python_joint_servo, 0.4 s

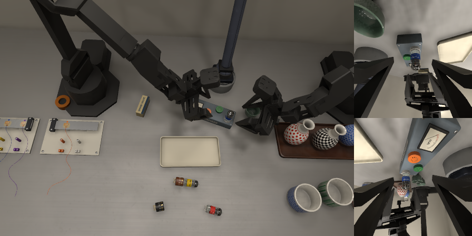R joints 70 -1 132 71 17 -87, 150 -61 86, -3 71 -70, -100 -4 0, 66. L joints 62 9 117 54 38 -95, 176 40 85, -24 -61 -76, 90 -43 6, 66. Camera 513 -191 734, -44 4 -90, -1 100 5
right.servo_j([1.221, -0.009, 2.304, 1.246, 0.292, -1.511])
right.gripper.move(0.066)
left.servo_j([1.076, 0.154, 2.045, 0.941, 0.668, -1.651])
left.gripper.move(0.066)

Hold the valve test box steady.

right.servo_j([1.222, 0.041, 2.293, 1.432, 0.293, -1.702])
left.servo_j([1.073, 0.174, 2.037, 0.969, 0.680, -1.712])
